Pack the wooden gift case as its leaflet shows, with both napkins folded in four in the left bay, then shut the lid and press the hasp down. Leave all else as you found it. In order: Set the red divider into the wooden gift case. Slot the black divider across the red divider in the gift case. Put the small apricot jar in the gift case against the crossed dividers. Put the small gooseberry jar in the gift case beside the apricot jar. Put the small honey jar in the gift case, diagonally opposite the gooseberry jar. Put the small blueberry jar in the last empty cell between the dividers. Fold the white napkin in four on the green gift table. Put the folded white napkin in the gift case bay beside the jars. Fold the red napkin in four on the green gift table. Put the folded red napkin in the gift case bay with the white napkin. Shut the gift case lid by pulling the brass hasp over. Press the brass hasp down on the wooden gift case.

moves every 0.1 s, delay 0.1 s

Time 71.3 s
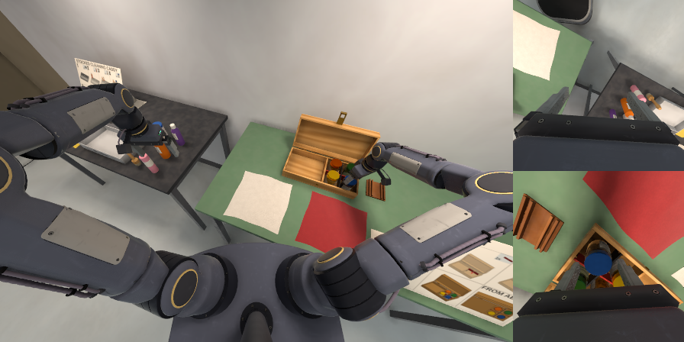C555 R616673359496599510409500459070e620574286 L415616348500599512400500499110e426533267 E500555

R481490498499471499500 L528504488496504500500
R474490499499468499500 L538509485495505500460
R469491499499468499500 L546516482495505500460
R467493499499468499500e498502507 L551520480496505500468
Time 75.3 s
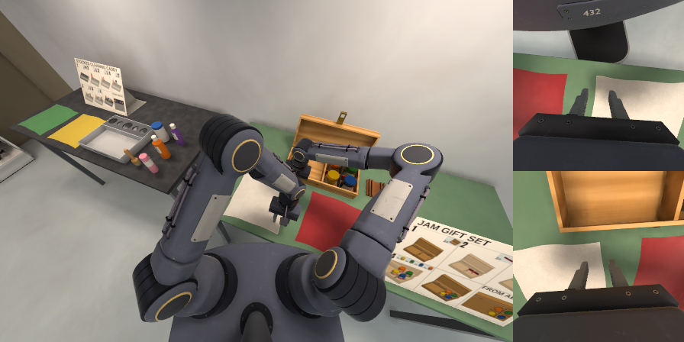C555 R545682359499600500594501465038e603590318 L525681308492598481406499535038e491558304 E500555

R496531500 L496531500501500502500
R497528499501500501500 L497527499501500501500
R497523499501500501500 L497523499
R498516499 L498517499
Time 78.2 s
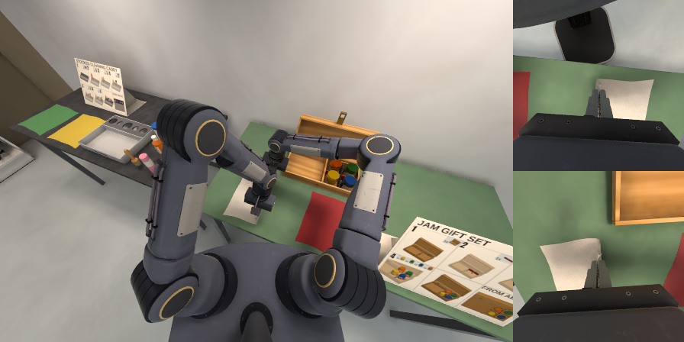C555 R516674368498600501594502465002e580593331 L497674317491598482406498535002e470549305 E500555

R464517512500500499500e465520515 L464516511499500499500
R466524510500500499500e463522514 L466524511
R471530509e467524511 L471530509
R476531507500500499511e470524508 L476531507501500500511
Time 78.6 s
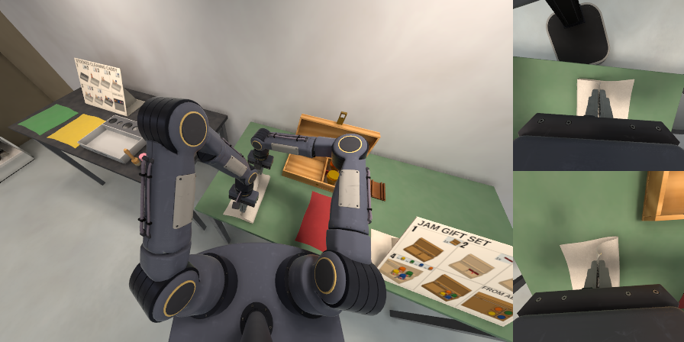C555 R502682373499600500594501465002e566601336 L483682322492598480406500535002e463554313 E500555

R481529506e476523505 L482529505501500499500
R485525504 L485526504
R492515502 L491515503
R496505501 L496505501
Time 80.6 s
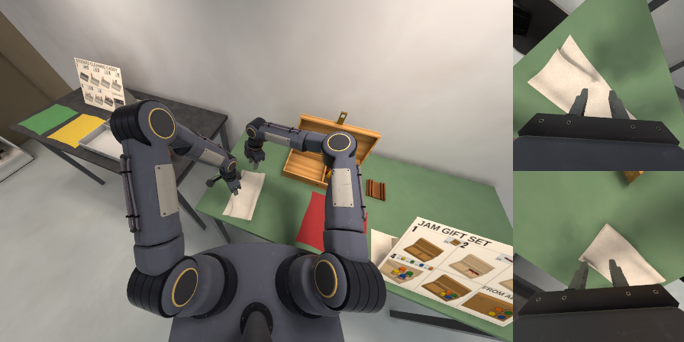C555 R498672379490599496542500409039e567596335 L475683353507600503459500591039e439561319 E500555

R519502497499529504500 L520491543503529490500
R517505497499528504500 L520492541502528490500
R516508497499528504500 L520492539501528490500
R514508497500527503500 L519492536500527490500
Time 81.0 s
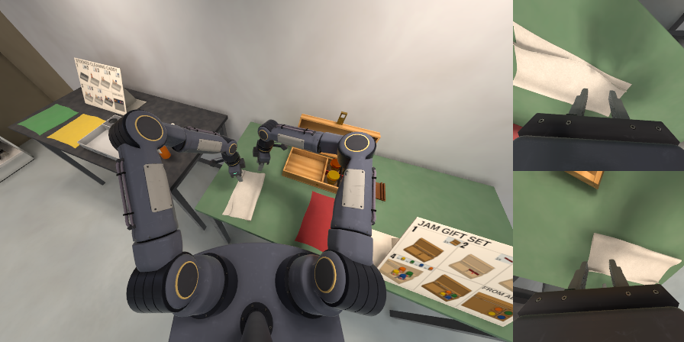C555 R506674378484599500501500400039e577594332 L483680371521598500499500600039e430575325 E500555

R511507497500523503500 L516492530499523491500
R508505498501518503500 L512493521499518493500
R505503498501513502500 L508495514499513495500
R503502498500508501500 L505496508500508497500
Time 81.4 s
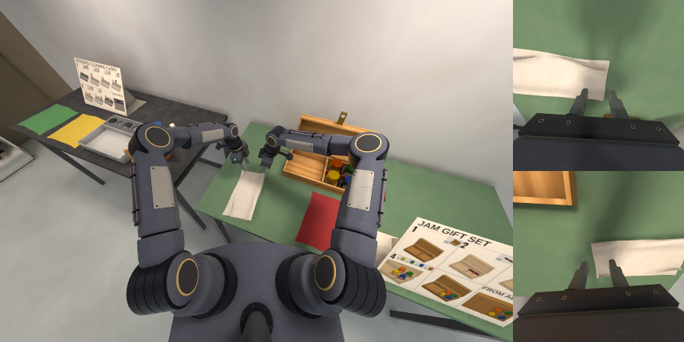C555 R510677377480598506470500405039e581591330 L489677382531595490530500596039e431588331 E500555

R501501499500503500500 L503498503
R501500499 L501499500500501499500
hold
L500499499500500500500
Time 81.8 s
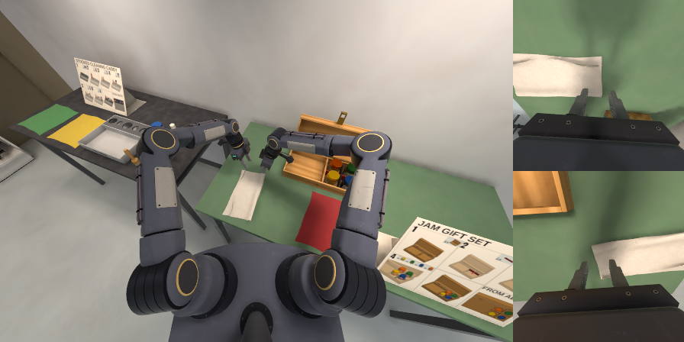C555 R511677377480598507466500406039e581591330 L490677384533594488534500594039e431589331 E500555

hold
hold
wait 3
L501499499
hold
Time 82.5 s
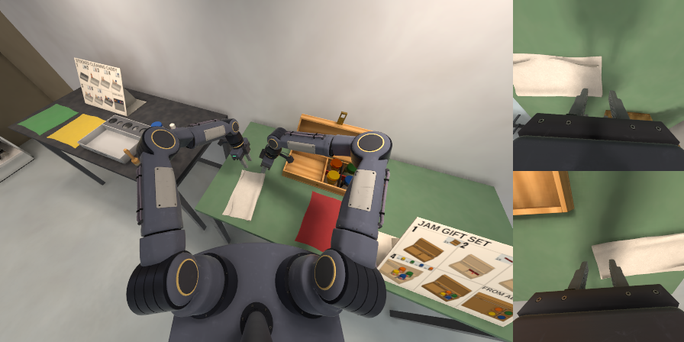C555 R511677377480598507466500406039e581591330 L490677384532594488534500594039e431589331 E500555

hold
hold
R498511500499497500500e497515505 L498511498499497500500
R496523502498494501500e495526508 L495523497498494501500
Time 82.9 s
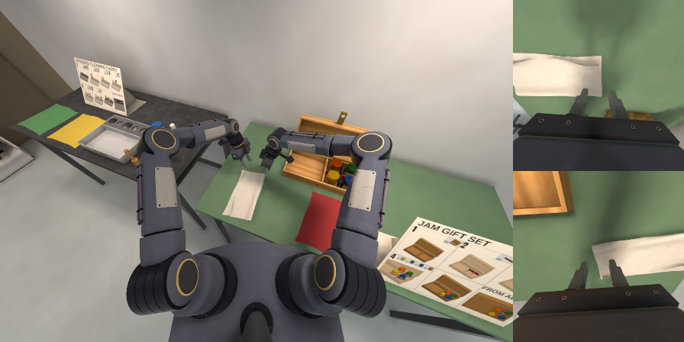C555 R510678377480598507467500406039e581592331 L490678384533594488533501594039e431590332 E500555

R494531503497492501500e492530509 L493531496497491501500
R494530504497491501500e490529508 L494531496497491501500
R495527502498493501500 L496527497498493501500
R497522501499496500500 L497522498499496501500
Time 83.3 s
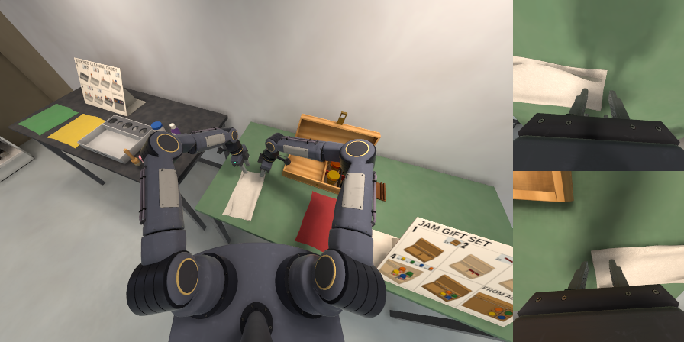C555 R508691379478598500478495403039e578604333 L488690383533594488522505597039e431596333 E500555

R499516500499498500500 L498516498499498500500
R499511499500499500487 L499512498500499500487
R499506496 L499506496
R499504493500500500474 L499504493500500500475
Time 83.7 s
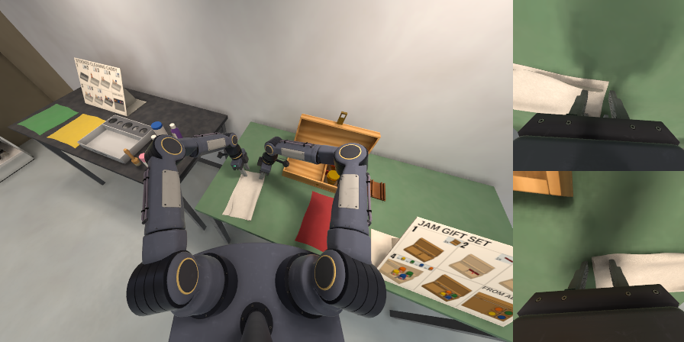C555 R508695379479598500480495402039e576607335 L487695383533594489520505598039e431599334 E500555

R498504490 L498504490
R498504487499500500460 L498503487499501500470
R497504486 L498504490
R498503491 L498504491
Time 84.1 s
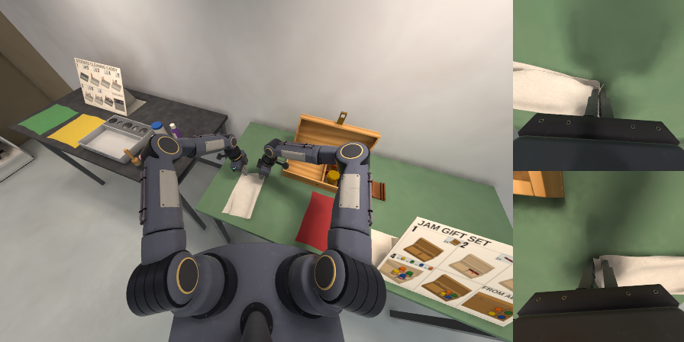C555 R507695376479598500480496402009e577605334 L487695380533594489520505598002e429597333 E500555

R499503493 L498504493499500501500
R499501494 L498502494
R498491491499500500500 L497491490
R497480487e505488497 L496481487
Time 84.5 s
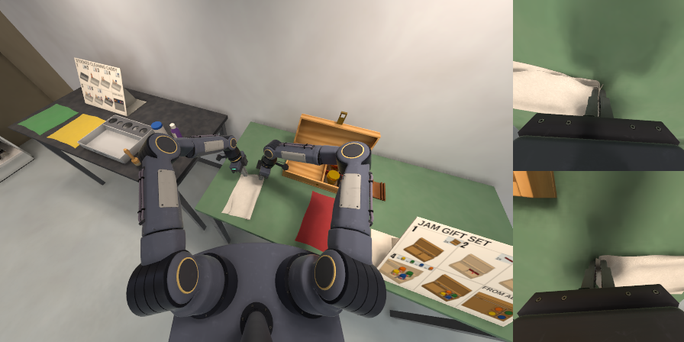C555 R506694373478598499480495402009e578604333 L486694377532594488520506598002e428595332 E500555

R497481489e505489497 L497481490
Re502498499
R500499499
hold
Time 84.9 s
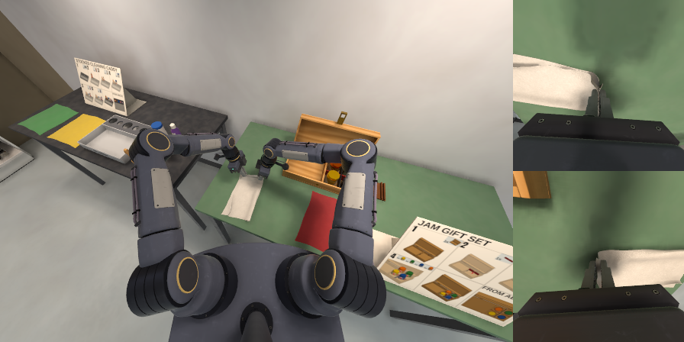C555 R506690371478598499480495402009e579601333 L485690375532594488520506598002e427590330 E500555

hold
hold
L500499499
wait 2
R497485488 L497485489
R493471477 L493470479
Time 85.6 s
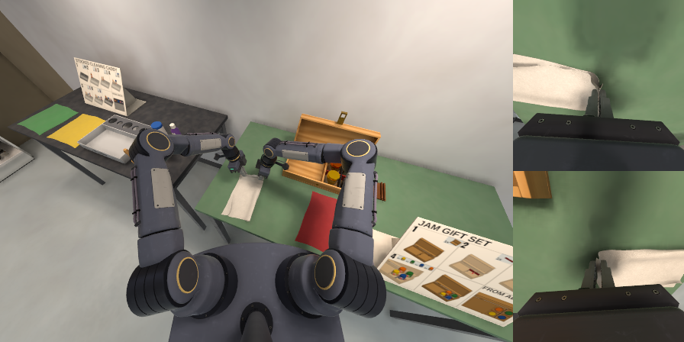C555 R506690371478598499480495402009e579600332 L485689375532594488520506598002e426588329 E500555

R490463467 L490463469501500500500
R488467462501500500500 L489467465501500499500
R487475459e500476493 L487475461501500499500
R486483456501500499500e496480495 L486483459
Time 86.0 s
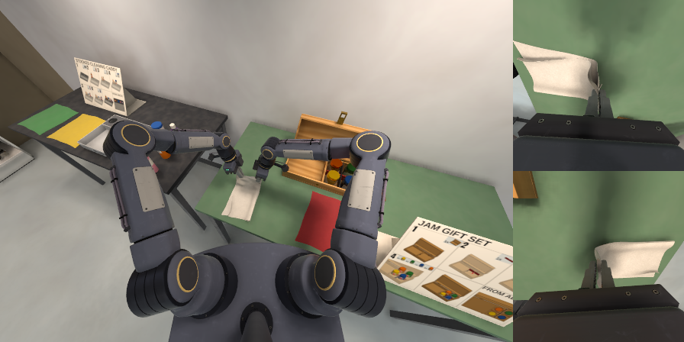C555 R501676357478598501479496402009e580587329 L481675362533594490520504598002e418573320 E500555

R485494454e492485498 L486494457501500500500
R485505454501499500500e487490501 L486505458
R486516456501499500500e483497505 L486516459501500500500
R488523461501500500500e479504508 L488523464501500500500
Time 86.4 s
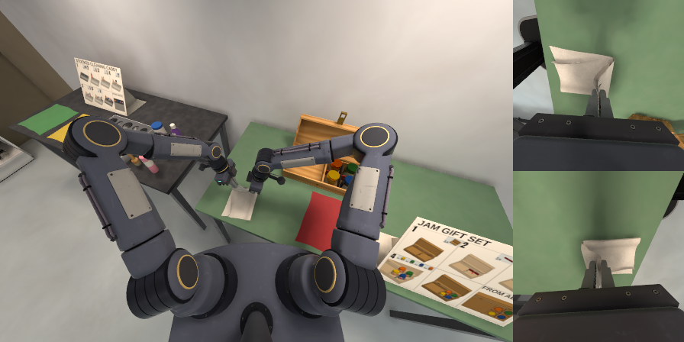C555 R495675339479598502480498402009e576582329 L475675345533594491520503598002e413566312 E500555

R490529465501500500500e478510510 L490529468
R492530471501500500510 L492530473501500500511
R493529476501500500504 L493529478502500500500
R495525481 L495525483
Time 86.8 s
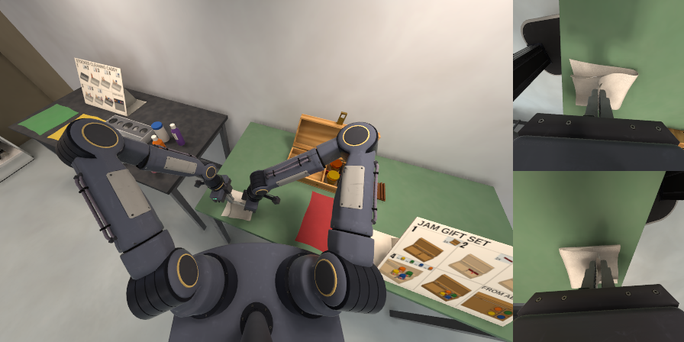C555 R491687326479598504480499402009e566587333 L472687333534594492520501598002e412569314 E500555

R497514489 L497514490
R499504495500500500495 L499504495
R500499498 L500498497
R500498497 L500498497
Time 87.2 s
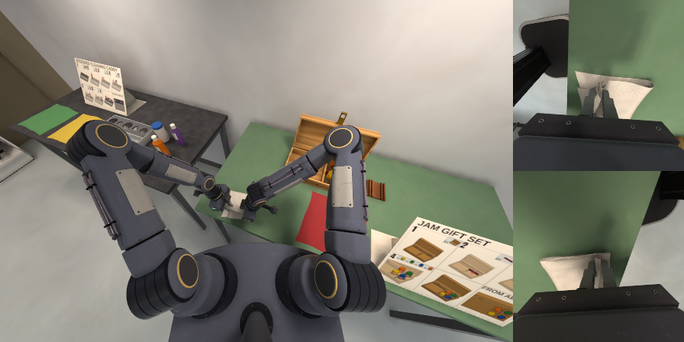C555 R490693322479598504480500402013e563589334 L470692329534594493520500598013e413571315 E500555

R500497493 L499497494
R499495490 L499495490
R498490489 L498490489
R498486491500500500534 L498486491500499500532
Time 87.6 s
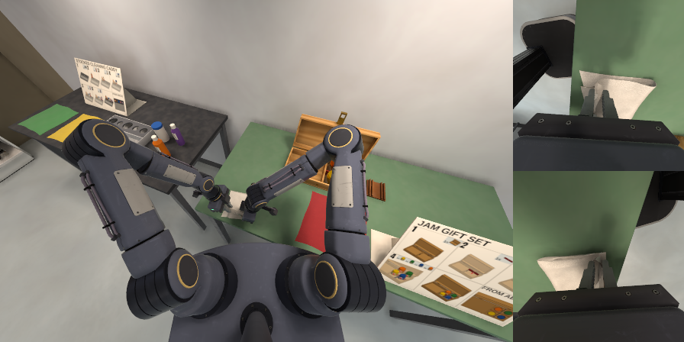C555 R490691319479598504480500402014e562587334 L470691326533594493520500598013e413568314 E500555

R499484496500500499500 L497482495500490501500
R500485503500501497500 L495480500500480502500
R500484509499501496500 L492477503500472504500
R500485512499501496500 L488476504500469504500
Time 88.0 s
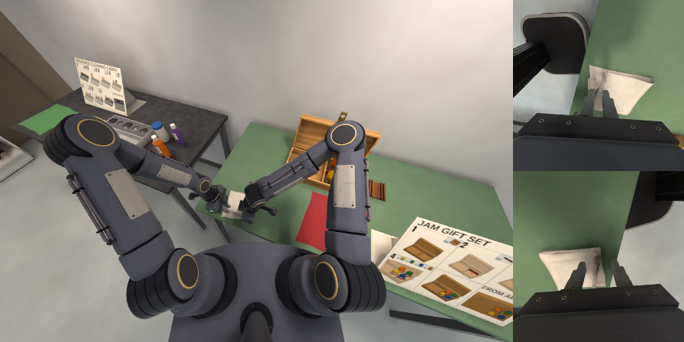C555 R489685319482598504479500402048e562582332 L468683326532595499501500600028e416557307 E500555

R500487515499501497500e503497498 L486476503500468504500
R499489517499501497500e502500499 L483477503499468504500
R499491519499501496500e500501500 L482477504498468504500
R498492520500501496500e497502501 L480477504497468504500
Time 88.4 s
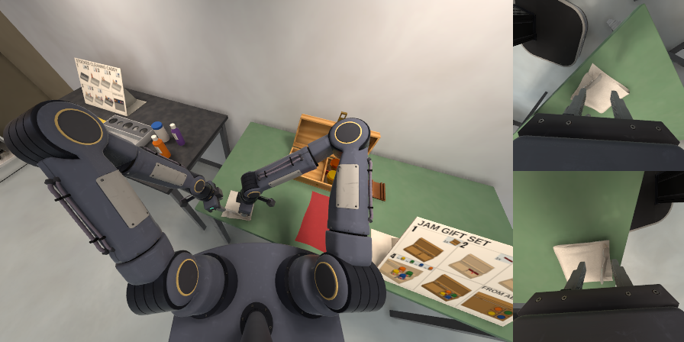C555 R489680326487599503478500403048e562581332 L461673327524596512456500590045e424545296 E500555

R498494522500502496500 L479477504497467503500
R499495523499502496500 L478477503497467503500
R499495523499501496500 L478478503497468503500
R498494523499501497500 L478478503497468503500
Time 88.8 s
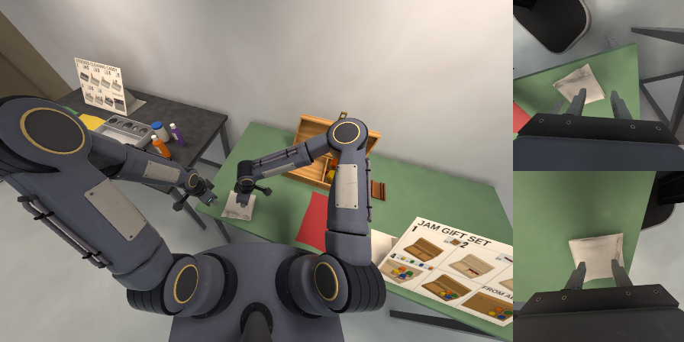C555 R488677335493600501476500403048e561582332 L452664329513598516420501560045e429537284 E500555

R498494522500501497500 L479478503496469502500
R498494521500501497500 L480478502496470502500
R499495517500501497500 L482481501497473501500
R500495513500501497500 L487485501497478501500
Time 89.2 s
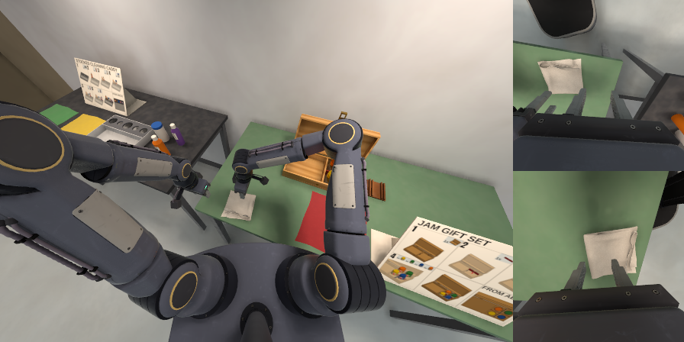C555 R487675345497600501474500403048e558583333 L444655330503599515402500519045e431533276 E500555

R500496509500501498500 L492489500498485501500
R500497506 L495492500499490501500
hold
R500499500500500500500
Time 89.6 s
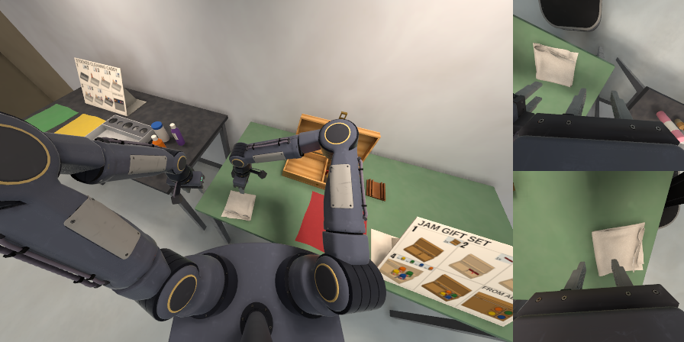C555 R487674348500600500473500404048e557583333 L440651331500599513400500499045e431533274 E500555

L500500499500500500500
hold
hold
L501499499
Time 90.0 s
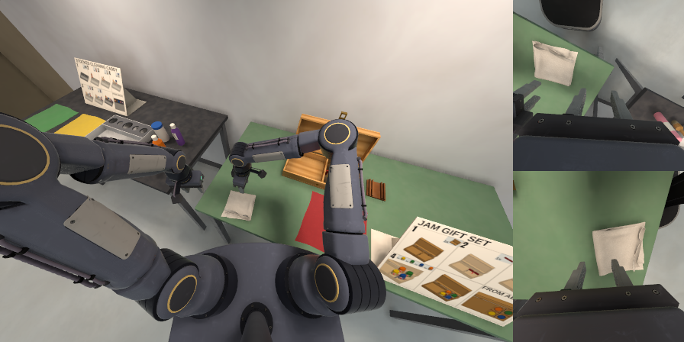C555 R487674348500600500473500404048e556583333 L440651331500599512400500499045e431533274 E500555

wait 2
R497513499499499500500e496514505
R493528500498497500500
R491537500497496501500
R490536500497497501500
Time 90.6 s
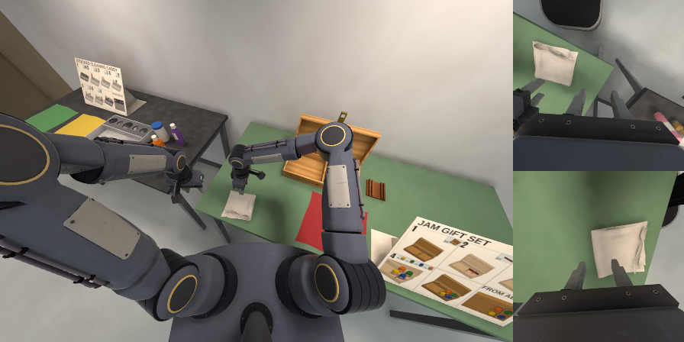C555 R485681348500600498476498403048e553591336 L440651331500599512400500499045e431533274 E500555

R494531499498498501500
R497525499
R500519500
R500515499500500500488e498513502
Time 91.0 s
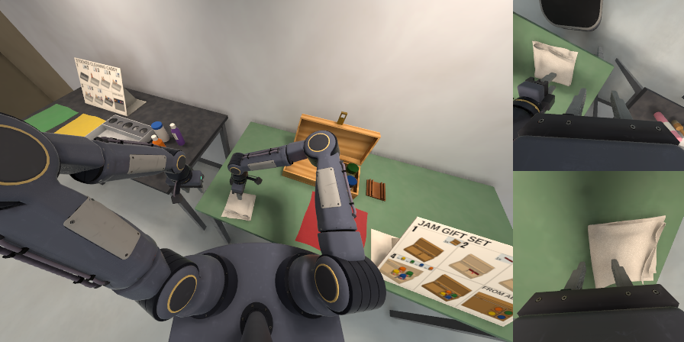C555 R482694348499600495479495402048e550598337 L440651331500599512400500499045e431533274 E500555

R500508497
R499503493500500500477
R498503490
R499503491500500500490
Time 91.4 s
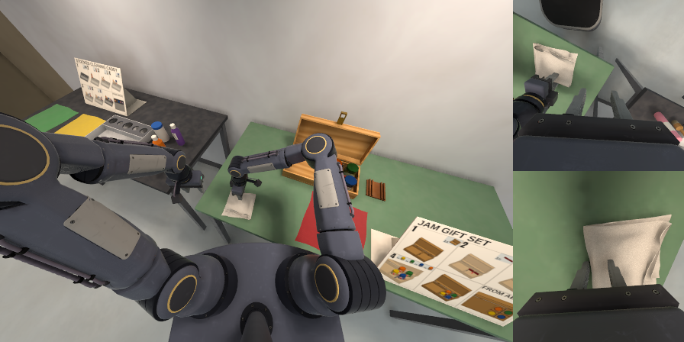C555 R481696347499600495479495402024e549599338 L440651331500599512400500499045e431533274 E500555

R500503491500500500490
R500504491500500500492
R500504490500500500493
R500504491500500500495
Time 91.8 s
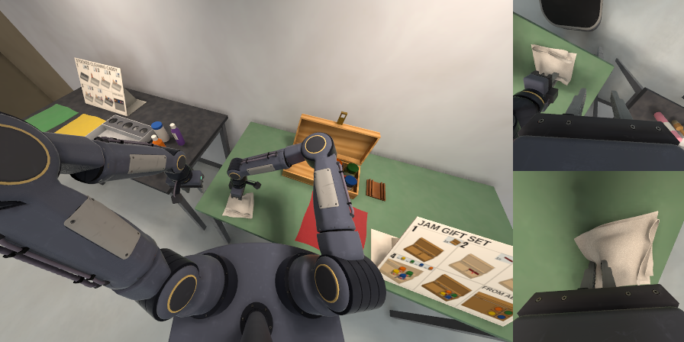C555 R481696345499600495478495402008e549598337 L440651331500599512400500499045e431533274 E500555

R500504493
R500502495
R500493493501500499500
R500483491503500499500
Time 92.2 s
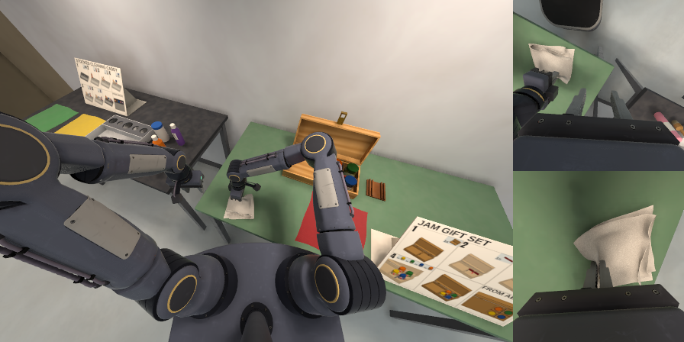C555 R481695343499600496478495403003e548597337 L440651331500599512400500499045e431533274 E500555

R498472489504500499500e501480496
R498467487503500500500e503478495
R497462485e503475493
R497458484e503471491
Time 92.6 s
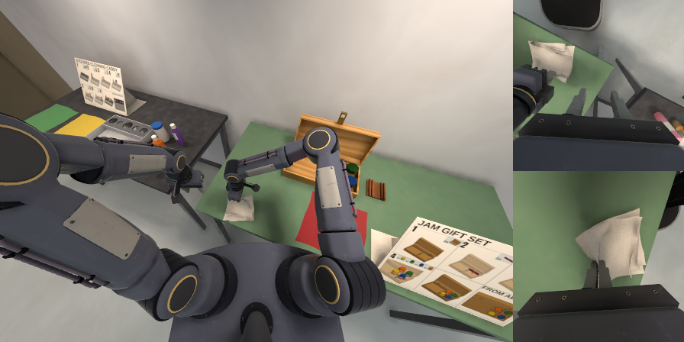C555 R480684338500600500478500402003e549588335 L440651331500599512400500499045e432533274 E500555

R497455484e504473491
R498454486e505474490
R499459489e504479491
R499466491e503484492
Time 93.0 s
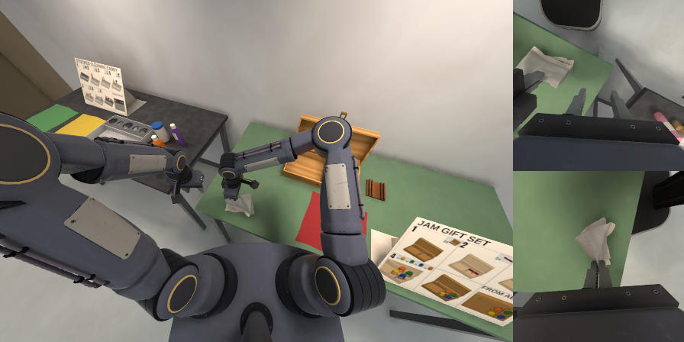C555 R479666333499600500478500402003e551576331 L440651331500599512400500499045e432533274 E500555

R499476494e502489495
R500485496e501494497
hold
hold
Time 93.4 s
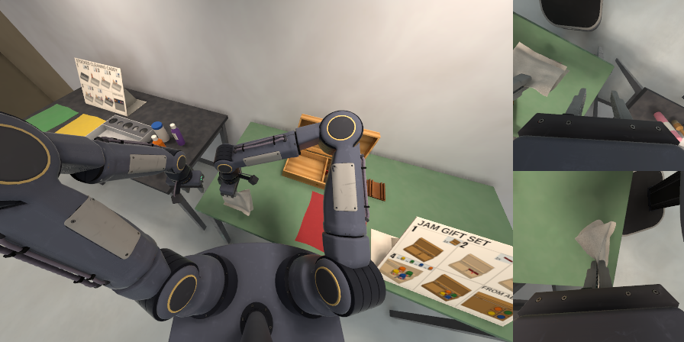C555 R478657331500600500478500402003e552573329 L440651331500599512400500499045e432533274 E500555

R500500499
hold
hold
R501499499
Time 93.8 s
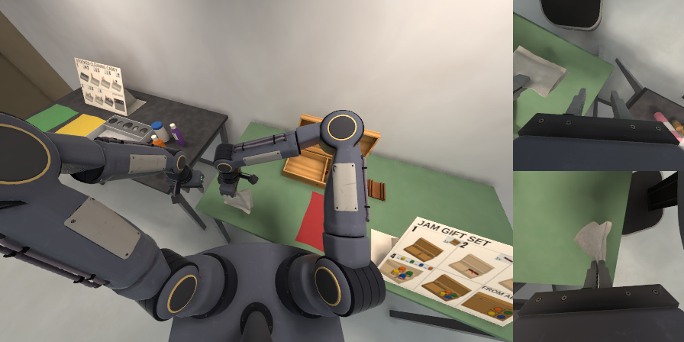C555 R478657331500600500478500402003e552573329 L440651331500599512400500499045e432533274 E500555

hold
hold
hold
hold
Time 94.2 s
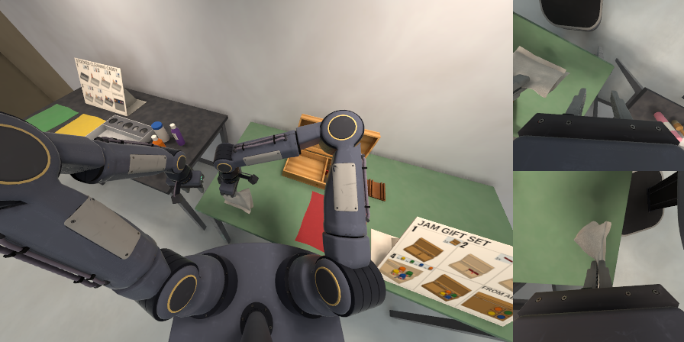C555 R478657331500600500478500402003e552573329 L440651331500599512400500499045e432533274 E500555

hold
hold
hold
hold
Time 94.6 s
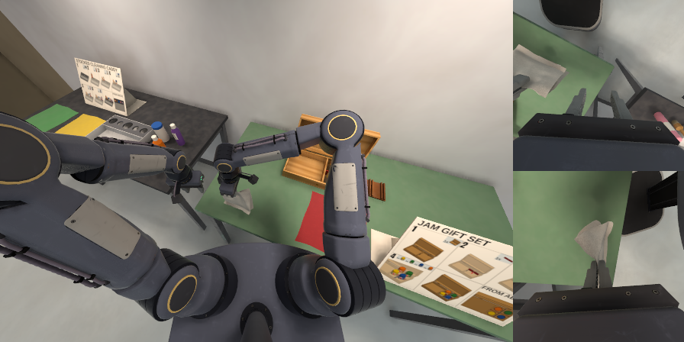C555 R478657331500600500478500402003e552573329 L440651331500599512400500499045e432533274 E500555

hold
hold
hold
hold
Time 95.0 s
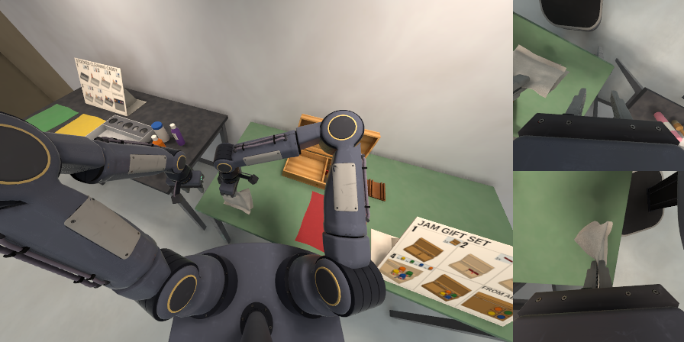C555 R478657331500600500478500402003e552573329 L440651331500599512400500499045e432533274 E500555

hold
hold
hold
hold
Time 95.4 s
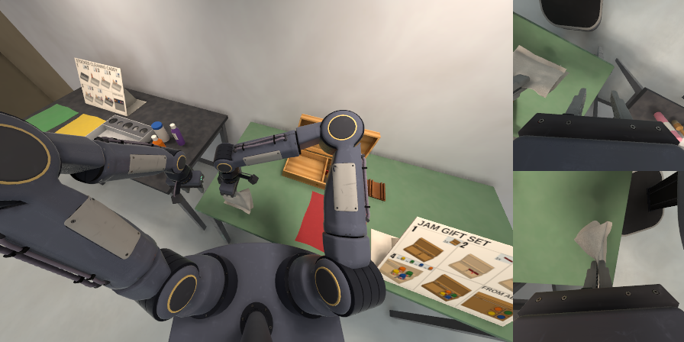C555 R478657331500600500478500402003e552573329 L440651331500599512400500499045e432533274 E500555

hold
hold
hold
hold
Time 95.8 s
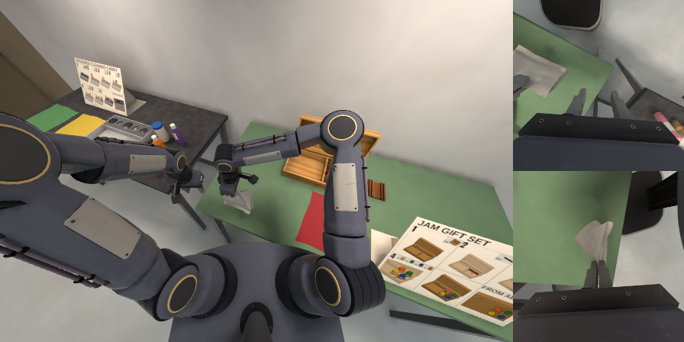C555 R478657331500600500478500402003e552573329 L440651331500599512400500499045e432533274 E500555

R515498512500508500500
R530496525499517500500
R541494535498523501500
R544493538498525501500e536499494
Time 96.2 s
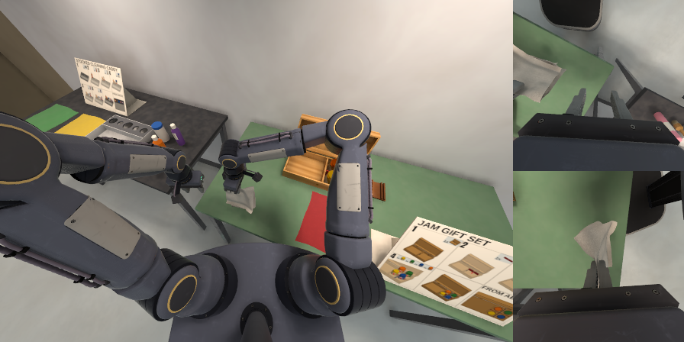C555 R486656338499600499463499407003e561571327 L440651331500599512400500499045e432533274 E500555

R545492539498525501500e535500493
R546492539499525501500e532499491
R546491539499525501500e529498490
R547491539499525501500e525500491
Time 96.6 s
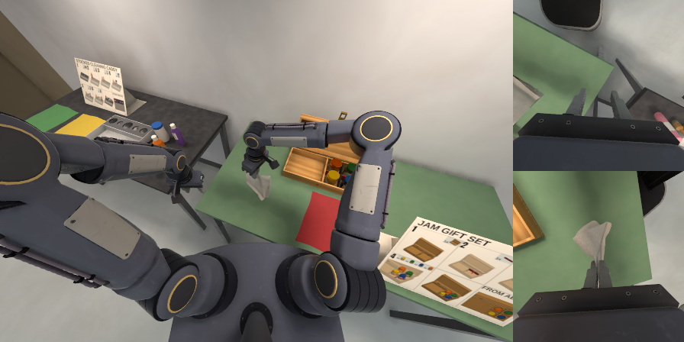C555 R504653354497600497433496426003e575571324 L440651331500599512400500499045e431533274 E500555

R546491538499525501500e522501493
R545491539499526501500e518502494
R544491538499526502500e515504496
R545492538499527502500e513506497
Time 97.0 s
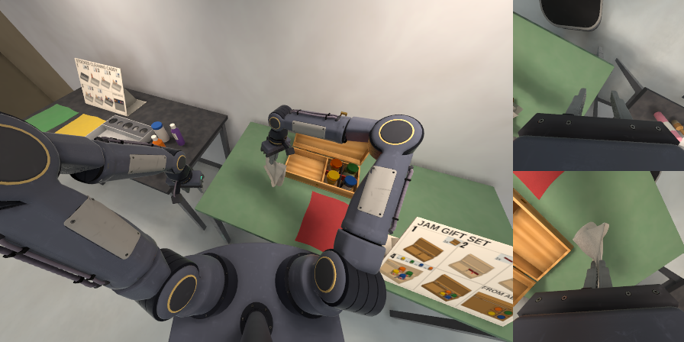C555 R523650371494600497411493455003e583572321 L440651331500599513400500499045e431533274 E500555

R547492539500529502500e511506498
R545493538500530502500e507508501
R541496535500530502500e504509503
R536498530501530502500e503509504
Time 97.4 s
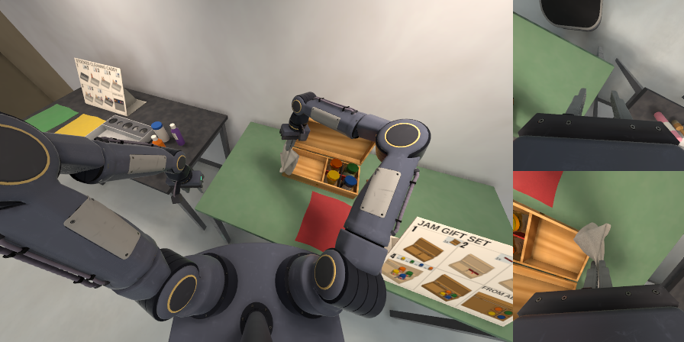C555 R542647387489599499401489496003e587575321 L440651331500599513400500499045e431533274 E500555

R528500523501527501500
R520502516501522501500
R512502510501516501500
R507501505501510501500
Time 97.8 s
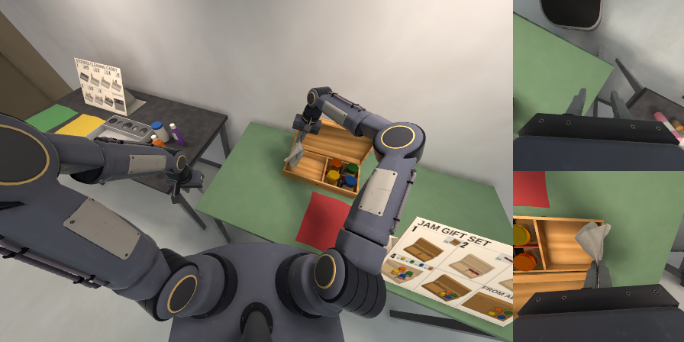C555 R552647397488599504406487531003e587577322 L440651331500599512400500499045e431533273 E500555

R503500502501505500500
R501500500
R500499499500500500500
hold
